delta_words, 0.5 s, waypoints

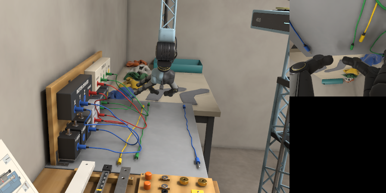R 101 449 1476, 1 87 49, -99 -7 14, 23, tips 0 -24 158, 30 124 157, 0 22 160, -30 125 157. Base. Camera 529, 1 30 95, 100 -4 0

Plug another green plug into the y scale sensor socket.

R left 62 down 61 away 36 tipnear 1 cw 2 tipright 2 open 1t500500500i500500500m500500500r500500500
